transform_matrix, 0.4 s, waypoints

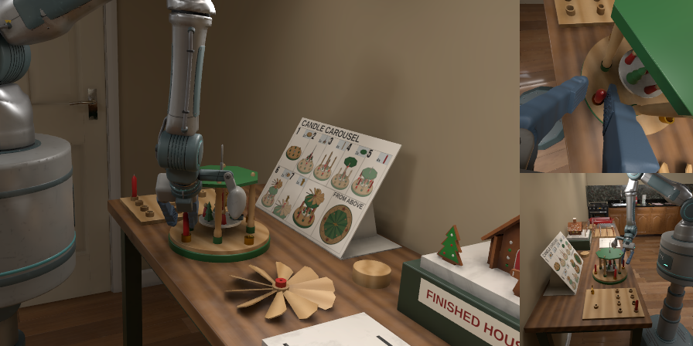R 402 -134 67, 40 46 -79, 76 -65 1, 29. Base. Camera -234 -1080 481, 64 72 -25, 75 -66 5
matrix: 0.511 0.759 0.404 0.402 0.600 -0.651 0.465 -0.134 0.616 0.005 -0.788 0.067; gripper: 0.029
base: 0.000 0.000 0.000

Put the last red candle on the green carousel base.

matrix: 0.453 0.801 0.392 0.382 0.640 -0.598 0.483 -0.155 0.621 0.032 -0.783 0.109
